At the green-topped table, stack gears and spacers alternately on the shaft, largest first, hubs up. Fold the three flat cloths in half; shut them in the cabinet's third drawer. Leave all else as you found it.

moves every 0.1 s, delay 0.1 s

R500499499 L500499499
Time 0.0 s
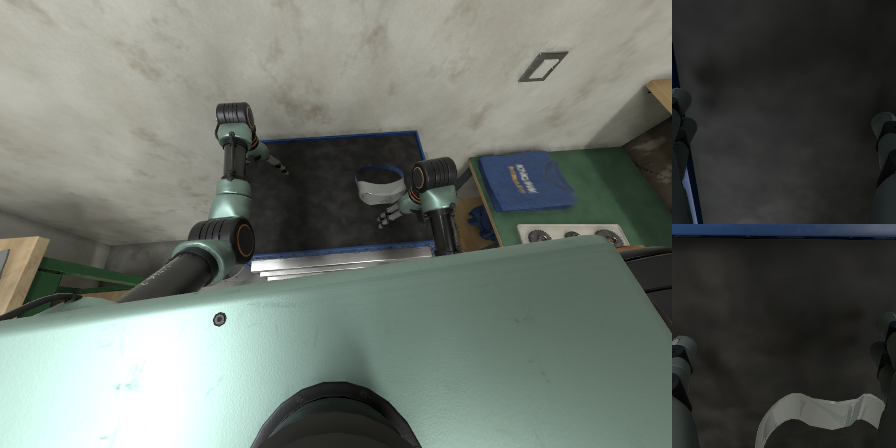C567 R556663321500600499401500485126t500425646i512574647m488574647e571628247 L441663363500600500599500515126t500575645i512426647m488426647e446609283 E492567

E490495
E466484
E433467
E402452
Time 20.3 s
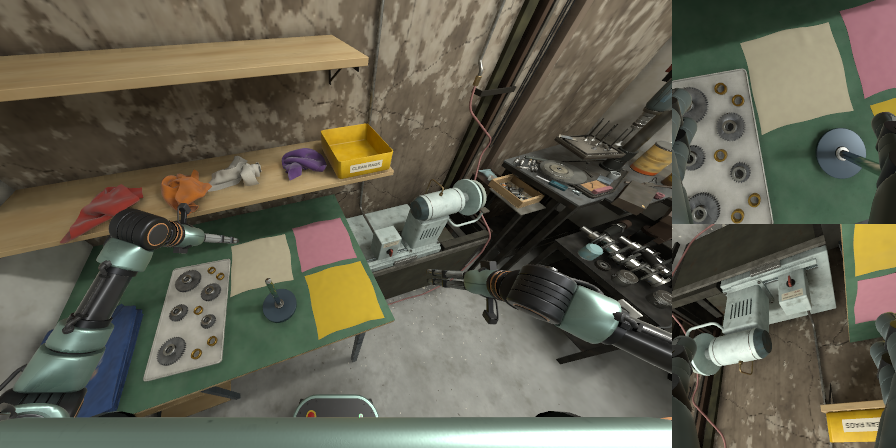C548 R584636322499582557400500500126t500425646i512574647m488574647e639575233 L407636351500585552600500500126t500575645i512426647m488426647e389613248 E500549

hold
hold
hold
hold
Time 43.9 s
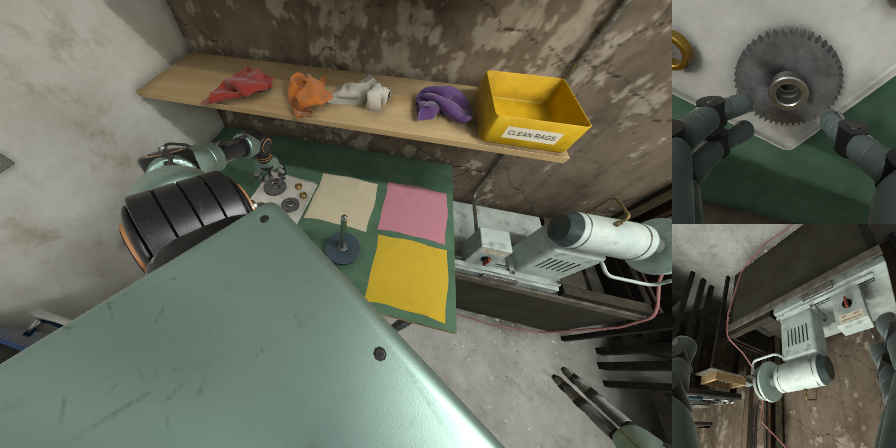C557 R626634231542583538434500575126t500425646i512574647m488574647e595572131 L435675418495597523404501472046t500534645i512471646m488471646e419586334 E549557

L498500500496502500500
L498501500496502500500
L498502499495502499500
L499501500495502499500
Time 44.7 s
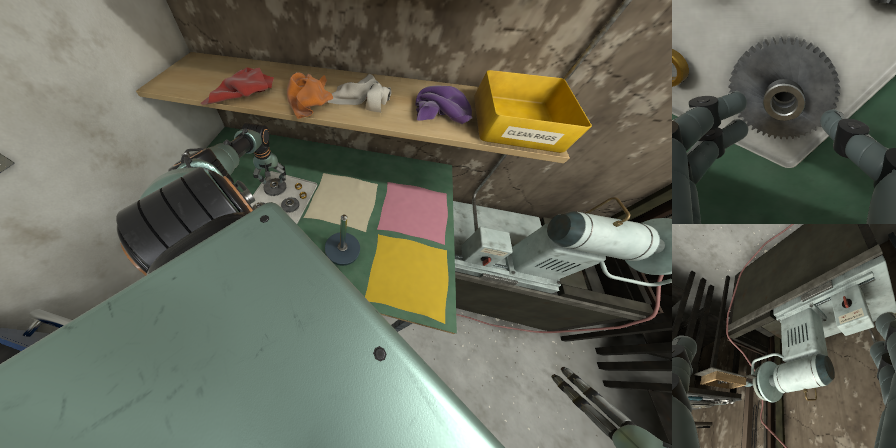C557 R626634231542583538434500575126t500425646i512574647m488574647e595572131 L434677418499600509402501478054t500536645i512465646m488465647e429592338 E549557

hold
hold
hold
hold
hold
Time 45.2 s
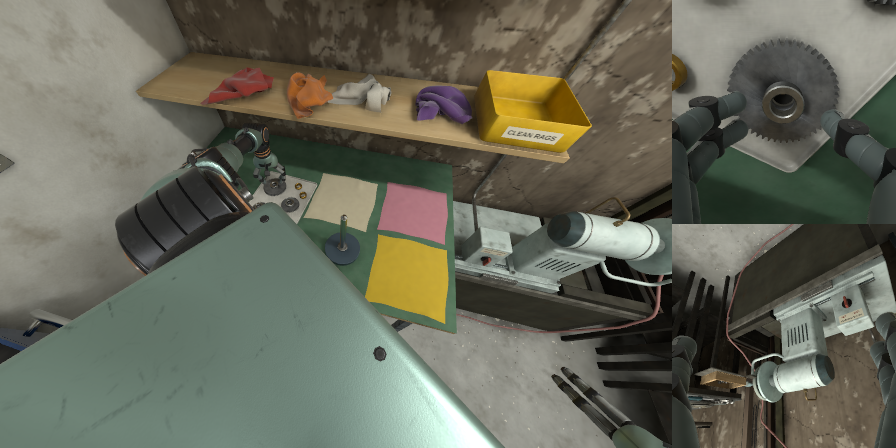C557 R626634231542583538434500575126t500425646i512574647m488574647e595572131 L434678418499600506402500479054t500536645i512465646m488465647e432592339 E549557

hold
L501498499
hold
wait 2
L498503499499500500500
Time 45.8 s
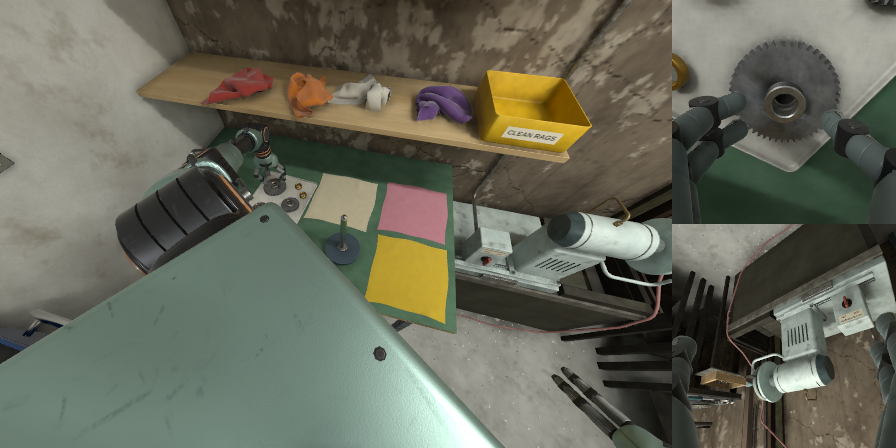C557 R626634231542583538434500575126t500425646i512574647m488574647e595572131 L435678418499600506402500479054t500536645i512465646m488465647e432592339 E549557

L498507499498500499500
L499508499498500499500
L499507500498500500500
L498508500498499500500
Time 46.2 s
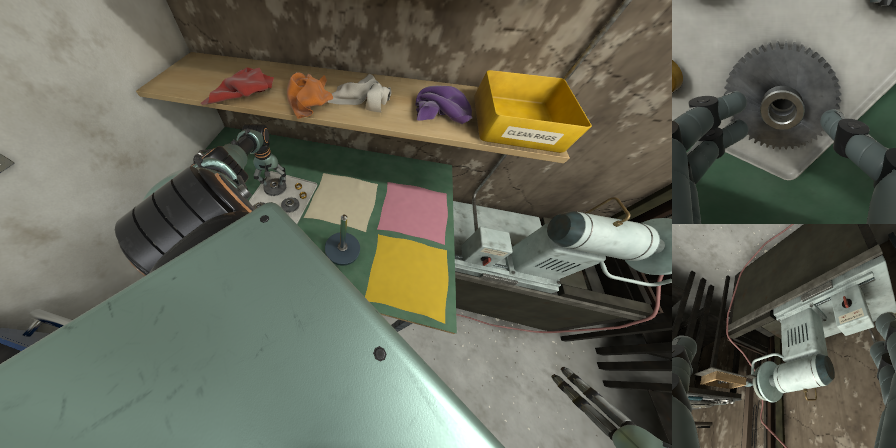C557 R626634231542583538434500575126t500425646i512574647m488574647e595572131 L434680418500600504402500479054t500536645i512465646m488465647e437593341 E549557

L499507499498500500500
L501504497498501500500
L500500498499500500500
hold
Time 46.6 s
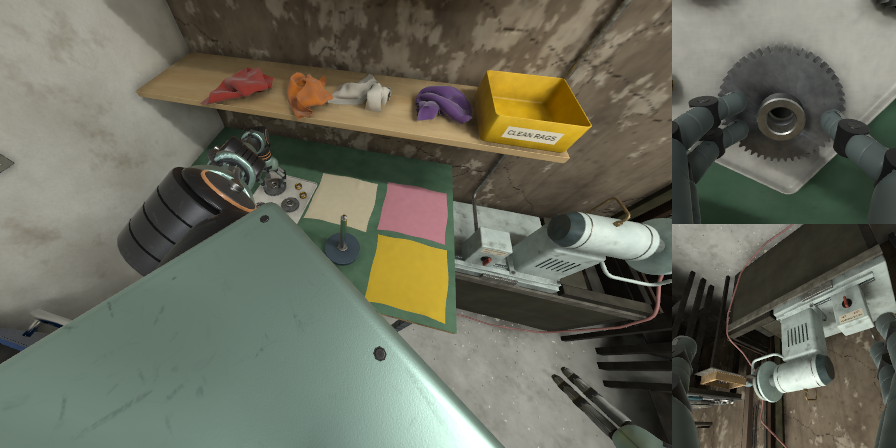C557 R626634231542583538434500575126t500425646i512574647m488574647e595572131 L434683417500600500402500479053t500536645i512465646m488466646e446591346 E549557

hold
hold
hold
Lt500495500i500505500m500505500
hold
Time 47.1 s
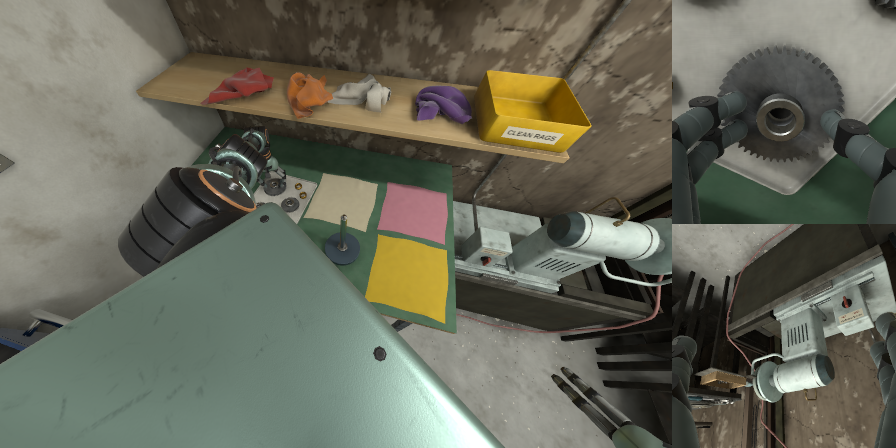C557 R626634231542583538434500575126t500425646i512574647m488574647e595572131 L434683417500600500402500479054t500536645i512465646m488465646e447591347 E549557

Lt500495500
Lt500495500i500505500m500505500
Lt500495500i500505500m500505500
Lt500495500m500505500
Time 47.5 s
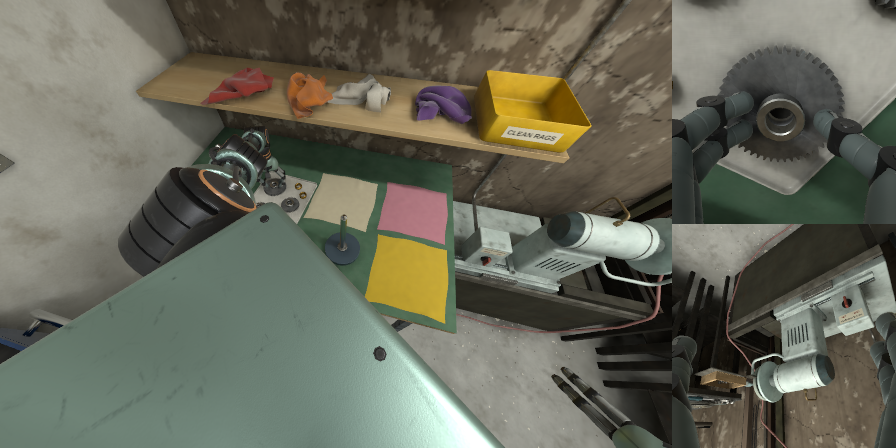C557 R626634231542583538434500575126t500425646i512574647m488574647e595572131 L434683418500600500402500479043t500530646i512471646m488470647e447591347 E549557

Lt500495500i500504500m500505500
Lt500495500i500504500m500505500
Lt500495500i500504500m500505500
Lt500495500i500504500m500501500
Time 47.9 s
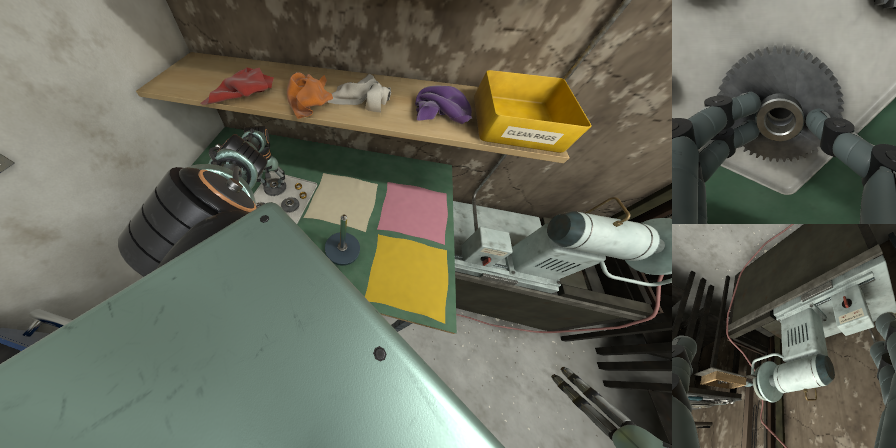C557 R626634231542583538434500575126t500425646i512574647m488574647e595572131 L434683418500600500402500479032t500524646i512475646m488474647e447591347 E549557

L500500499t500498500i500499500m500499500
Lt500488496i500508498m500509498
Lt500477490i500518494m500519494
Lt500469484i500526490m500526490
hold
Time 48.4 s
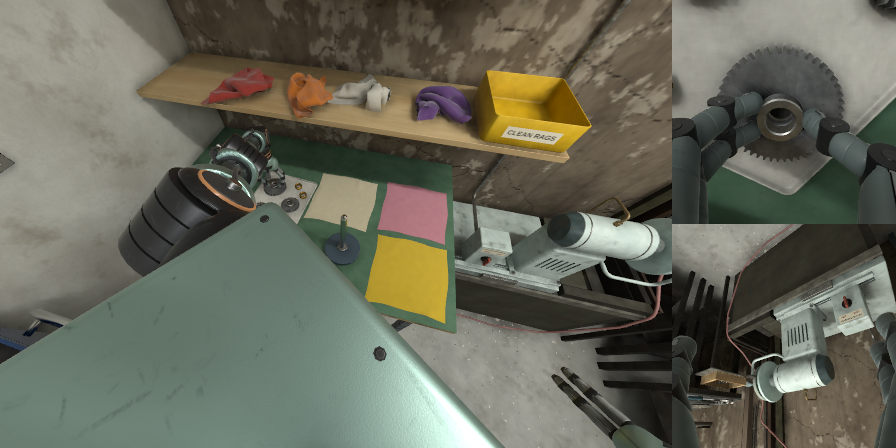C557 R626634231542583538434500575126t500425646i512574647m488574647e595572131 L434683418500600500402500479027t500521645i512478646m488476646e448590347 E549557

Lt500469484
Lm500525491
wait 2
L500497500
L500495499
L499493499
L499492499
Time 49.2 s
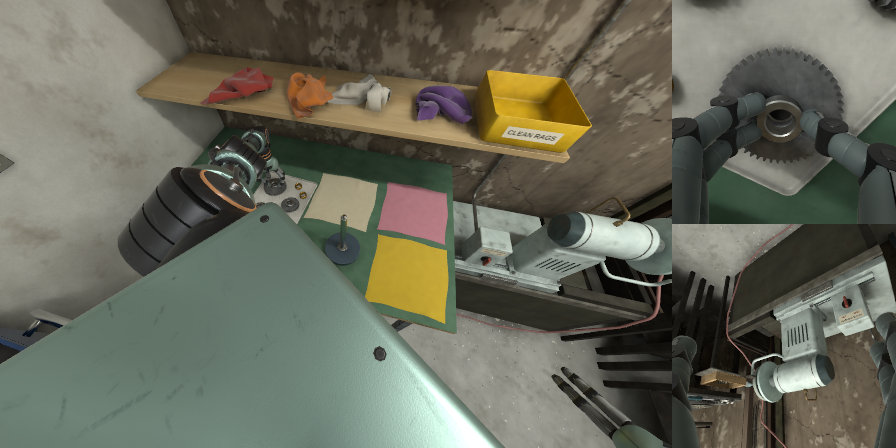C557 R626634231542583538434500575126t500425646i512574647m488574647e595572130 L434683417500600500402500479025t500520645i512479646m488476646e445592345 E549557

L499489498
L500487496t500471485m500527489
L501487495
L501489495
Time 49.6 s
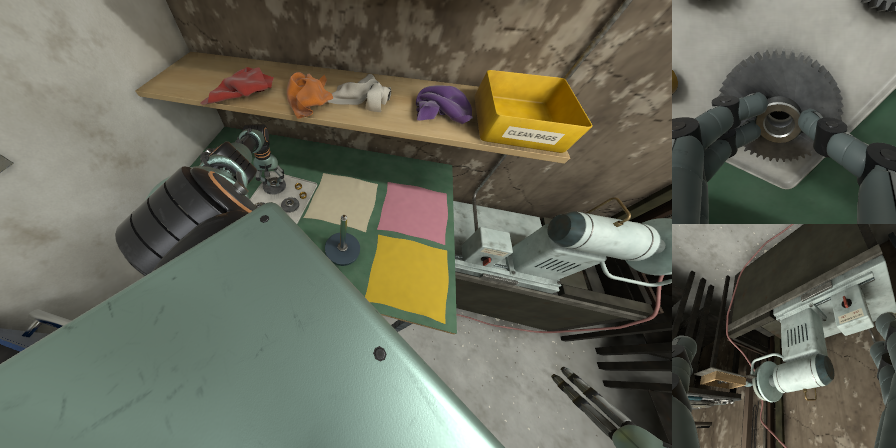C557 R626633231542583538434500575126t500425646i512574647m488574647e595572130 L434681416500600500402500479024t500519644i512480646m488475647e439593342 E549557

L500489496
hold
L500495499
Li500519492m500529488
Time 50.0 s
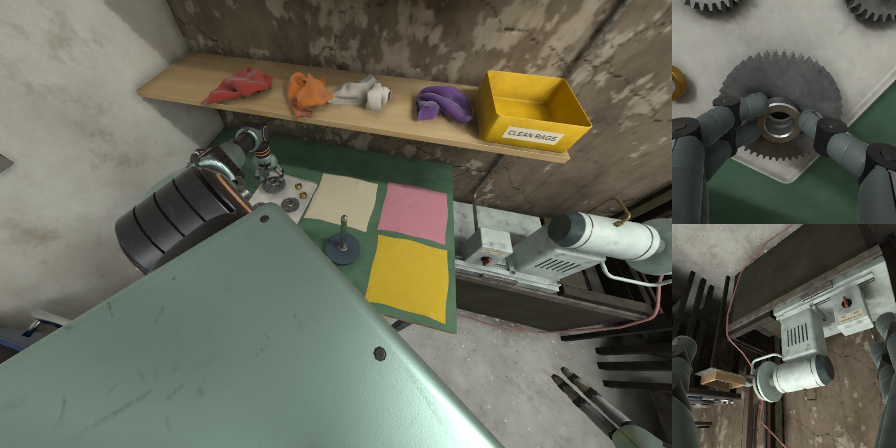C557 R626633231542583537434500575126t500425646i512574647m488574647e595572130 L434678415500600500402500479023t500519644i512482645m488475647e434592340 E549557

L500502498t500490496i500511497m500512497
Lt500515511i500491507m500491507
Lt500513510i500494506m500493506
Lt500509508i500497504m500497504
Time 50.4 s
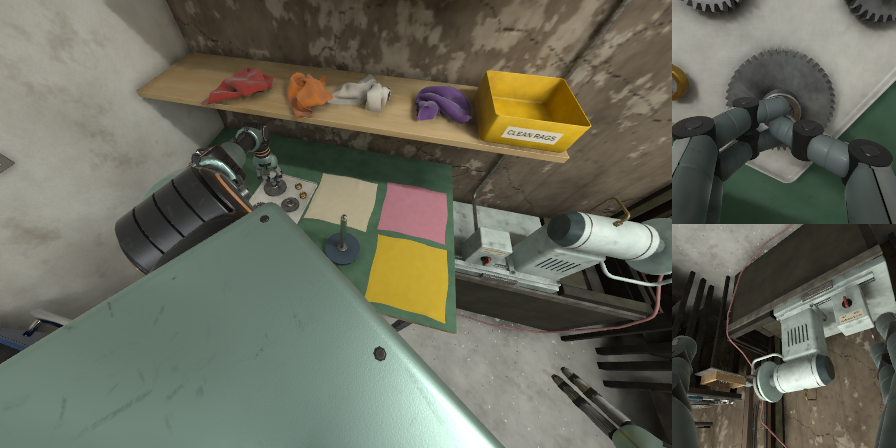C557 R626634231542583538434500575126t500425646i512574647m488574647e595572131 L434678416500600500402500479000t500500638i512494642m488494642e435592341 E549557

Lt500501503i500502502
Lt500497501i500504501m500503501
Lt500496500m500503500
Lt500507504i500493503m500493504
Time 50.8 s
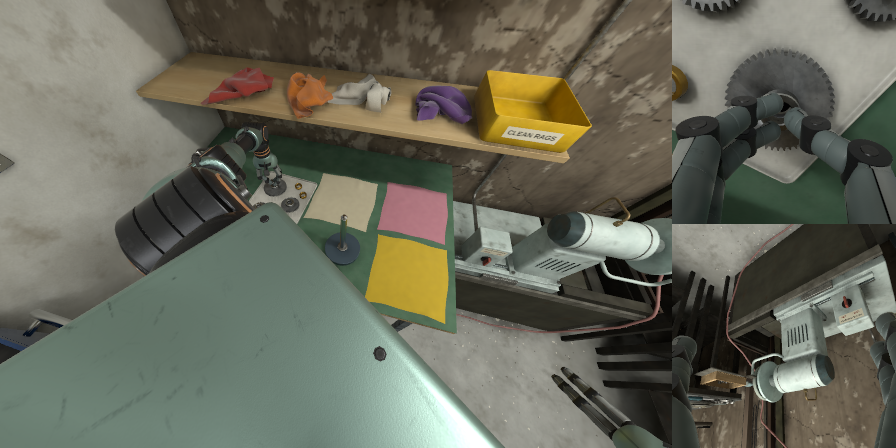C557 R626634231542583538434500575126t500425646i512574647m488574647e595572131 L434678416500600500402500479000t500508646i512492647m488491646e435592341 E549557

Lt500527507i500470506m500476505
Lt500552504i500449503m500453504
Lt500553499i500449499m500450500
Lt500538495m500464497
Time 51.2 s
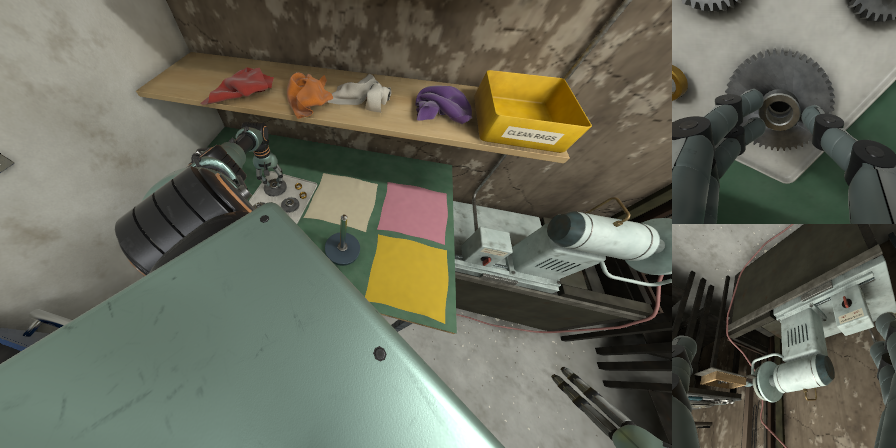C557 R626634231542583538434500575126t500425646i512574647m488574647e595572131 L434678416500600500402500479046t500532652i512468653m488470652e435592341 E549557

Lt500522494i500476494m500474494
Lt500512496
Lt500508497i500492497
Lt500505498
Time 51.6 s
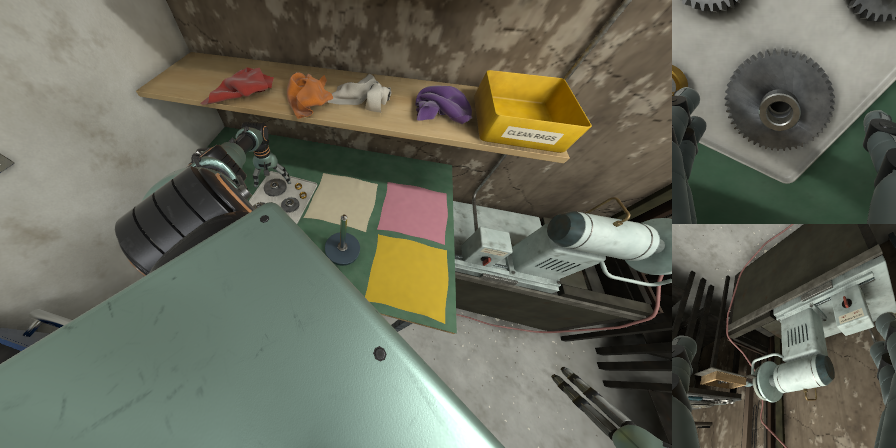C557 R626634231542583538434500575126t500425646i512574647m488574647e595572131 L434678416500600500402500479125t500572647i512429648m488430648e435592341 E549557

Lt500493499i500507499m500506499
Lt500488500i500512500m500511500
Lt500488500i500511500m500511500
Lt500490499i500511499m500511499
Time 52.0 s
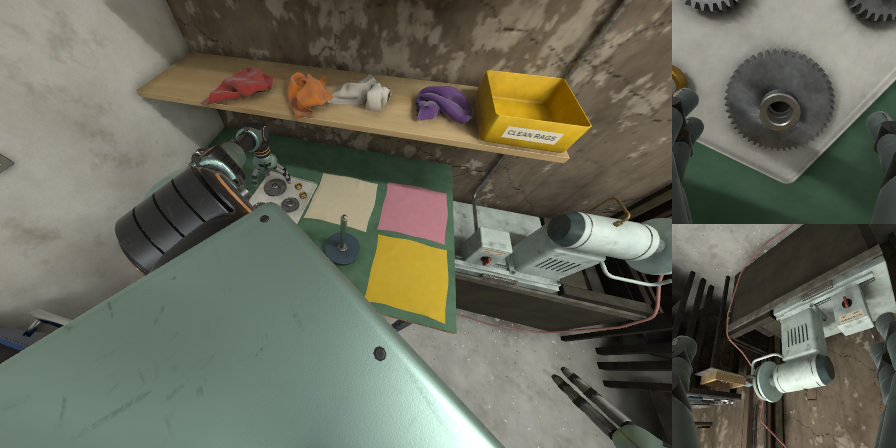C557 R626634231542583538434500575126t500425646i512574647m488574647e595572131 L434678416500600500402500479118t500568646i512433647m488433647e435592341 E549557

Lt500493500i500511500m500510500
Lt500494500i500511500m500511500
Lt500494500i500512500m500512500
Lt500494500i500511497m500511498
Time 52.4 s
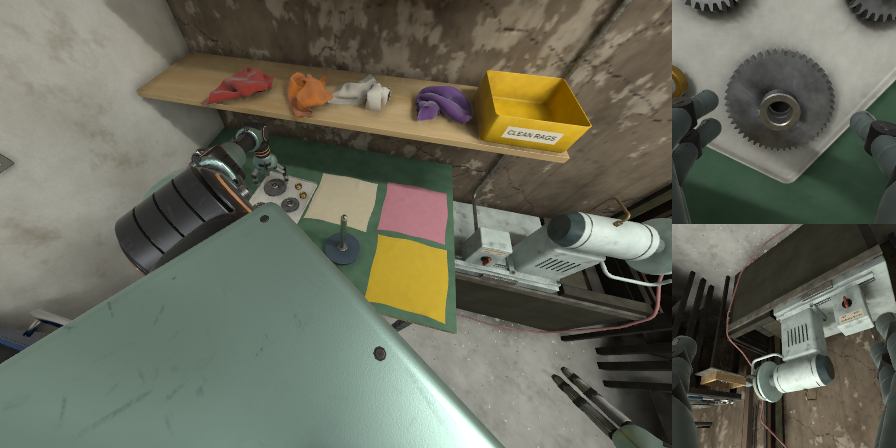C557 R626634231542583538434500575126t500425646i512574647m488574647e595572131 L434678416500600500402500479094t500558646i512447647m488446647e435592341 E549557

Lt500493500i500511493m500511494
Lt500492500i500512486m500512487
Lt500491498i500511487m500512486
Lt500491494i500504493m500504493
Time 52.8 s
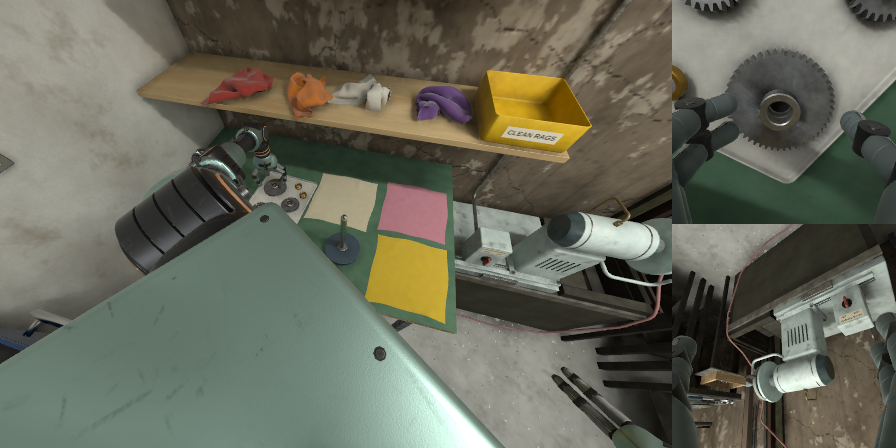C557 R626634231542583538434500575126t500425646i512574647m488574647e595572131 L434678416500600500402500479071t500550646i512462640m488462641e435592341 E549557

Lt500491491i500503496m500503495
Lt500490487
Lt500490492i500501499m500501499
Lt500490499i500506497m500506497
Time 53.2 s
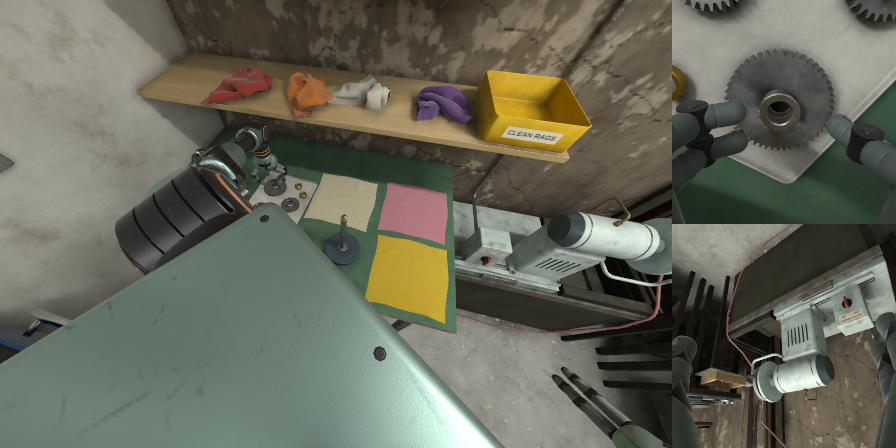C557 R626634231542583538434500575126t500425646i512574647m488574647e595572131 L434678416500600500402500479052t500537637i512469631m488469631e435592341 E549557

Lt500503503i500500499m500500499
Lt500501497i500499500
Lt500498497i500502500m500503500
Lt500502498i500499501m500499501
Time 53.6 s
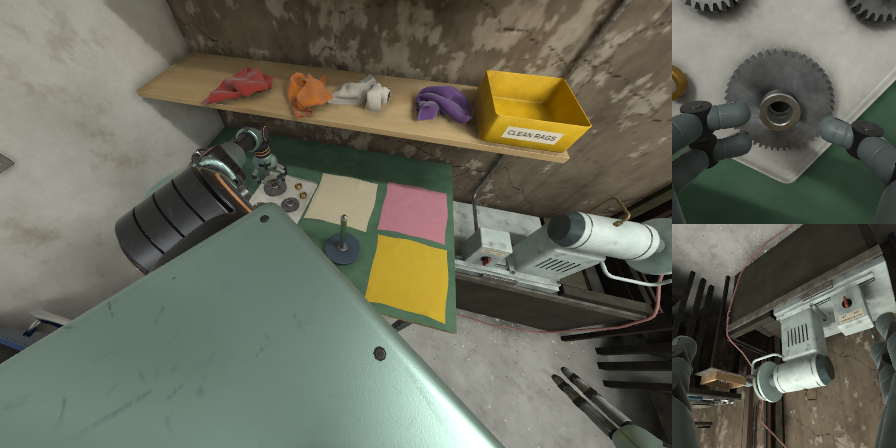C557 R626634231542583538434500575126t500425646i512574647m488574647e595572131 L434678416500600500402500479046t500533634i512470630m488470630e435592341 E549557

Lt500500499i500501500m500501500
Lt500501498i500498501m500497501
hold
hold
Li500499500
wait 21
L500504501
L500509503
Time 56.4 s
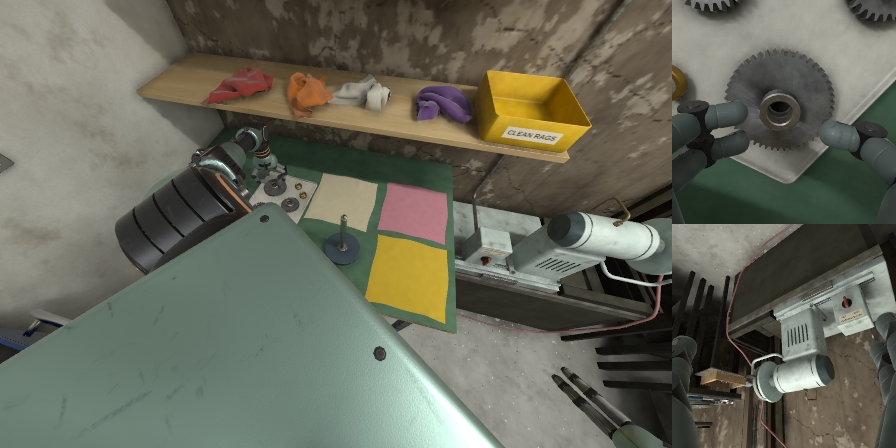C557 R626634231542583538434500575126t500425646i512574647m488574647e595572131 L434678416500600500402500479046t500532630i512469631m488469631e435592341 E549557

L501511503
L501511502
L500509501
L500506499e521489511
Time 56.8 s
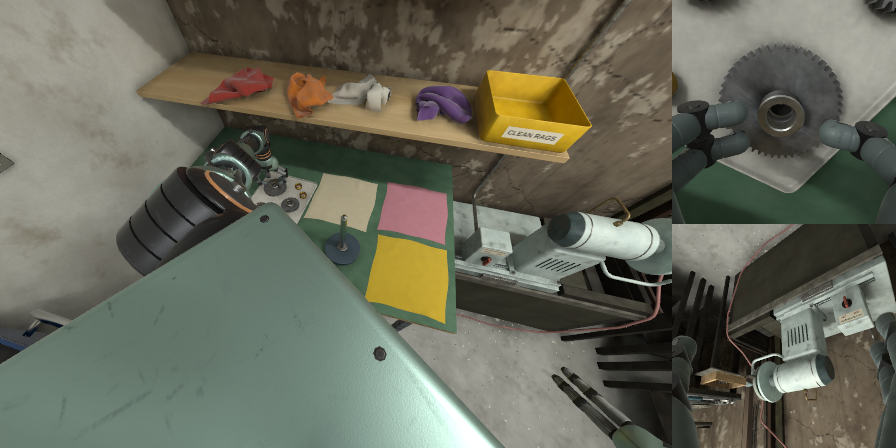C557 R626634231542583538434500575126t500425646i512574647m488574647e595572130 L434683417501600500402500479046t500532630i512469631m488469631e445592345 E549557

L501503498e510495505
Le502499500
L499499499
hold
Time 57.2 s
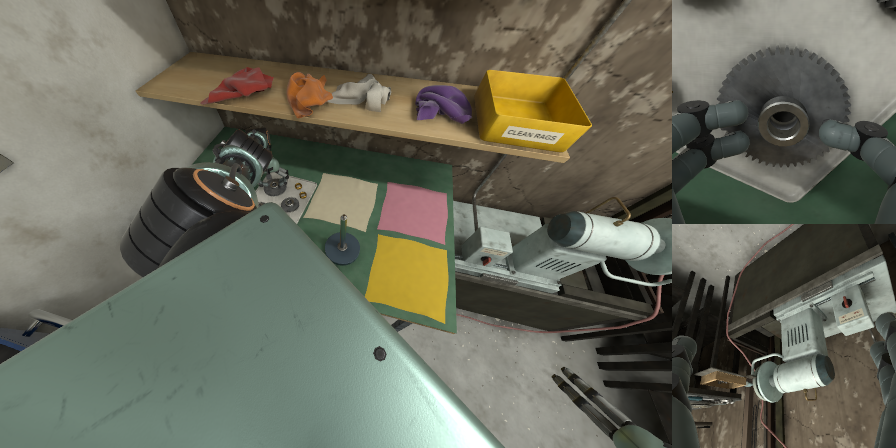C557 R626633231542583538434500575126t500425646i512574647m488574647e595571131 L435685417500600500402500479046t500532630i512469631m488469631e450589349 E549557

hold
hold
Lt500497500i500505500m500505500
hold
Lt500496500i500505500m500505500
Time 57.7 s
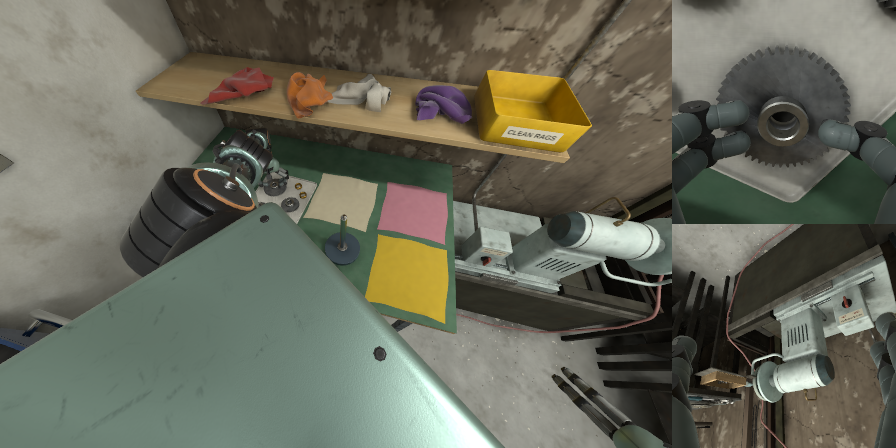C557 R626633231542583538434500575126t500425646i512574647m488574647e595572131 L435685417500600500402500479043t500531630i512471631m488471631e450589349 E549557

Lt500495500i500505500m500505500
Lt500495500i500505500m500505500
Li500505500m500505500
Lt500497500i500505500m500505500
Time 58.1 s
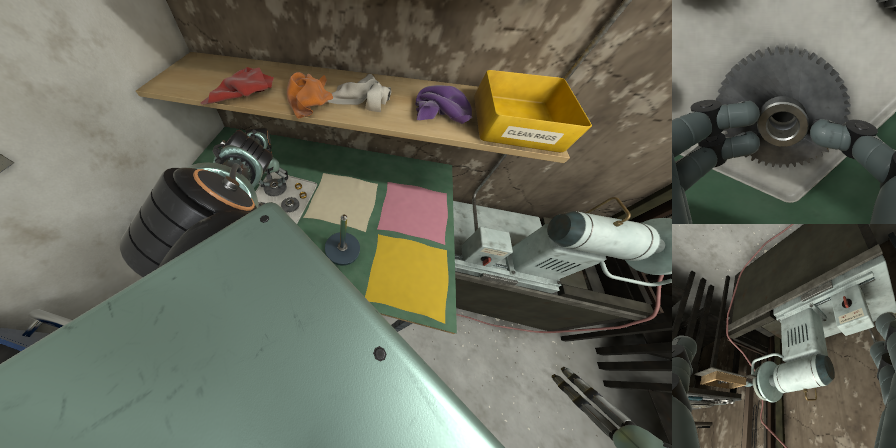C557 R626633231542583538434500575126t500425646i512574647m488574647e595572131 L435685417500600500402500479032t500526630i512477631m488477631e450589349 E549557

Lt500497500i500505500m500505500
Lt500497500i500501500m500500499
Lt500499499i500502499m500502499
Lt500493495i500507496m500507496
Lt500488493i500512494m500512495
Lt500486492i500514493m500514494
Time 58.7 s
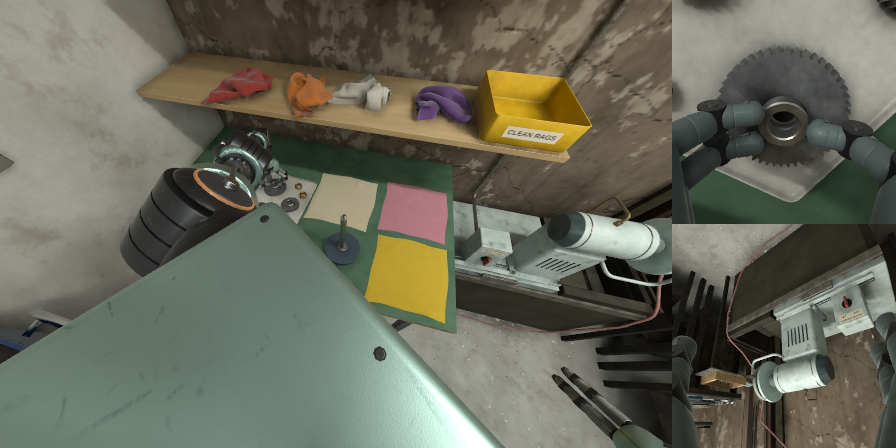C557 R626633231542583538434500575126t500425646i512574647m488574647e595572131 L435685417500600500402500479027t500524630i512479631m488479631e450589349 E549557

Lt500485492i500515493m500515494
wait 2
Lt500492496i500507497m500508497
Lt500500499i500500499m500500499
Lt500502500i500498500m500498500
Lt500503500i500497500m500497500
Lt500505500i500496500m500496500
Lt500508500i500491500m500492500
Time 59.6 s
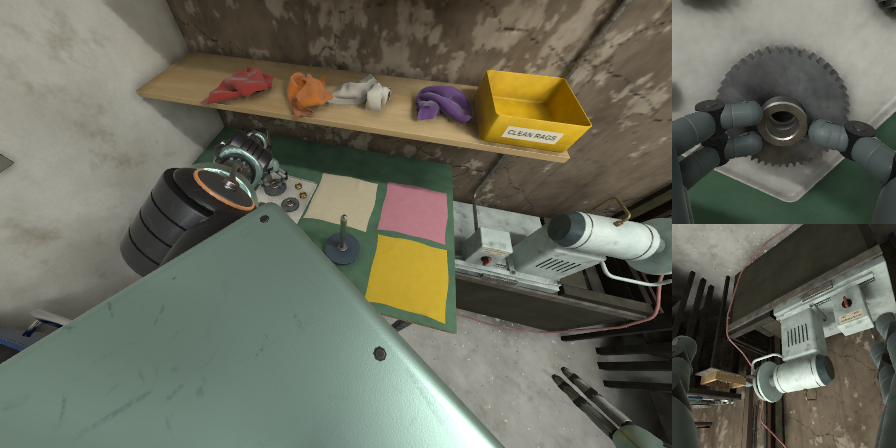C557 R626633231542583538434500575126t500425646i512574647m488574647e595572131 L434685417500600500402500479031t500526630i512478631m488477631e450589348 E549557

Lt500506500m500492500
hold
hold
hold
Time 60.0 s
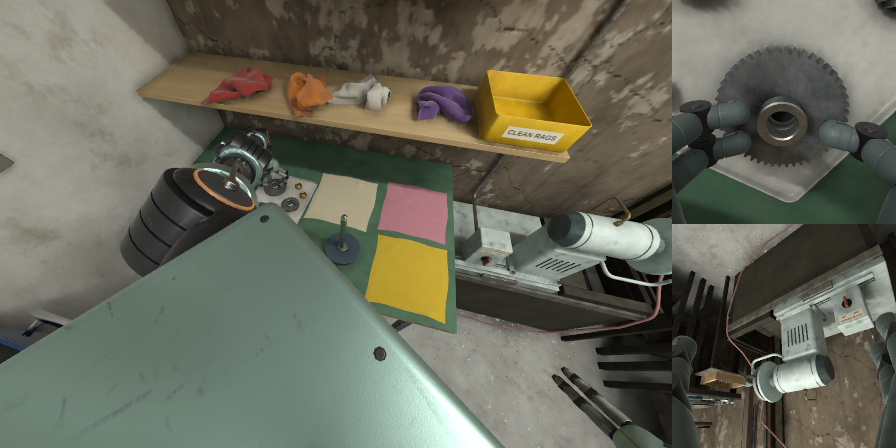C557 R626633231542583538434500575126t500425646i512574647m488574647e595572131 L435685417500600500402500479046t500532630i512470631m488469631e450589349 E549557

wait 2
Le493506494
R500502498 Le486511491
R499505499e497511499 L499498499e484512490
R499507499e495516499 Le483513491
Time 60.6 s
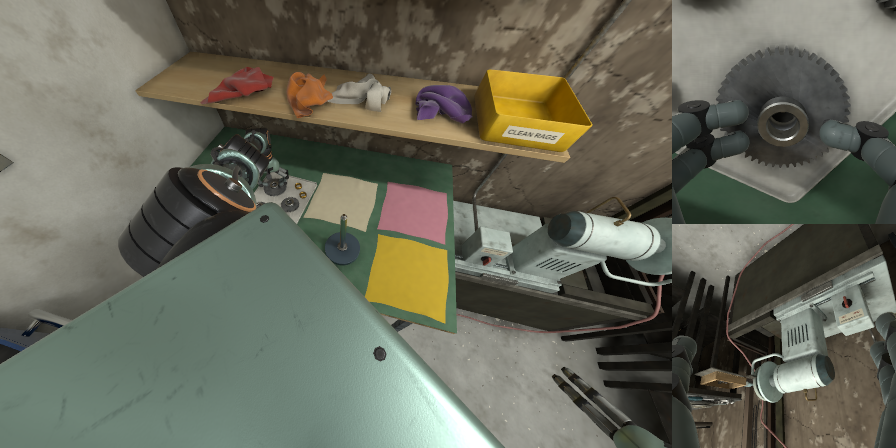C557 R626633231542583538434500575126t500425646i512574647m488574647e596570131 L435684417500600500402500479046t500533630i512469631m488469631e447591347 E549557

R500509499e498513500 Le483513492
R500511498e500512500 Le484512493
R500513499e500514500 Le484512494
R499514499e500515500 Le484511495
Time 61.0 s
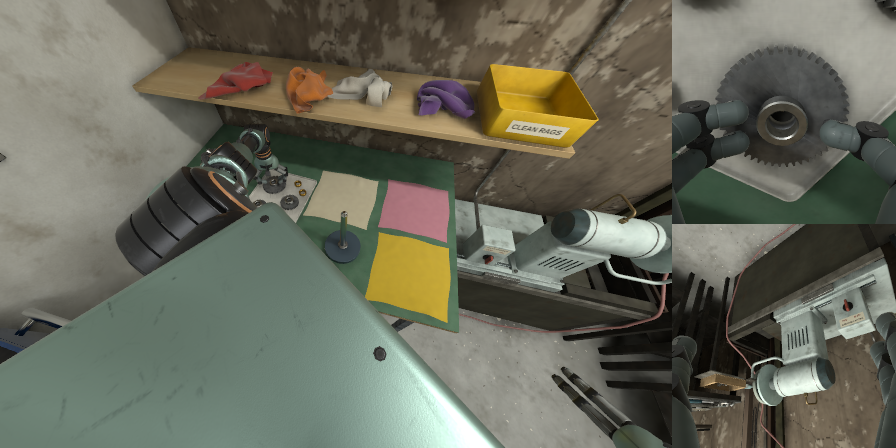C557 R626634231542583538434500575126t500425646i512574647m488574647e595572131 L435680417500600500402500479046t500533630i512469631m488469631e440593343 E549557

R499514499e500515500 Le485510496
R500513498e500514500 Le487508498
R500513498e500513500 Le489507498
R500512499e500513500 L500499499e490506498
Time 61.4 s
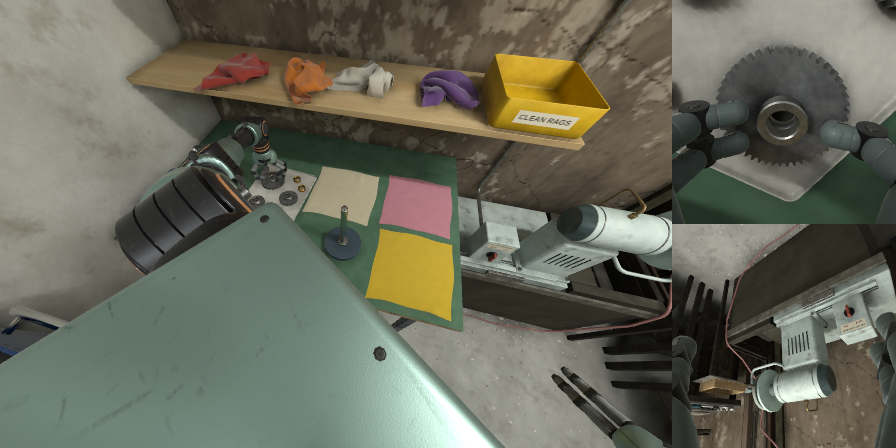C557 R626633231542583538434500575126t500425646i512574647m488574647e595572131 L435673417500600500402500479046t500533630i512469631m488469631e433591341 E549557

R500510499e500512500 Le492506499
R499508499e500509500 Le494504499
R499506499e500507500
R500504498
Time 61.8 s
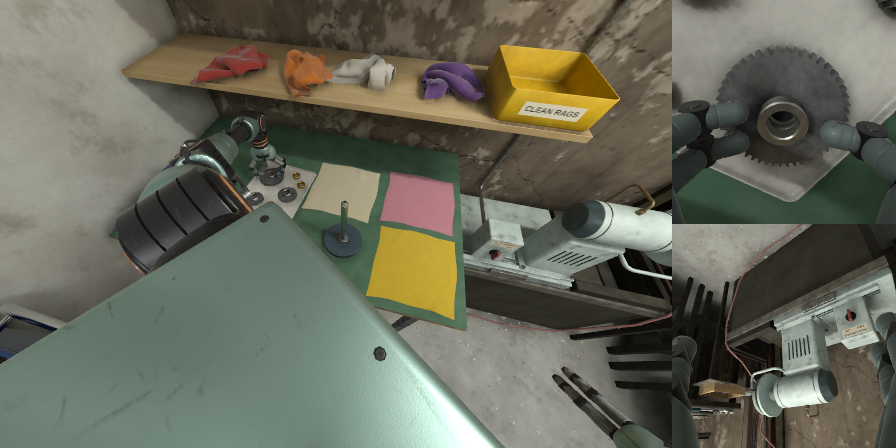C557 R626633231542583538434500575126t500425646i512574647m488574647e595572131 L435668417500600500402500479046t500533630i512469631m488469631e430588341 E549557

R500501498
hold
hold
L499502499
